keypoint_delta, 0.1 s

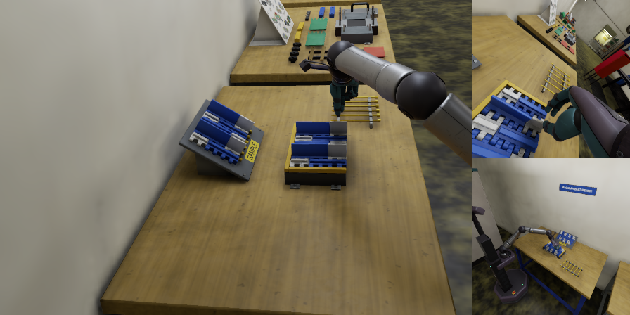R 256 637 1526, 0 100 4, 24 -4 97, 15, tips 15 32 124, 24 62 125, 6 62 125, -10 40 66, -21 39 60. Base. Camera 766, -3 45 89, 100 8 0

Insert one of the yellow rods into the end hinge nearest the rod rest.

R500500499501500505499500496t499500500i500501500m500501500r500500500l501500499 B496485500
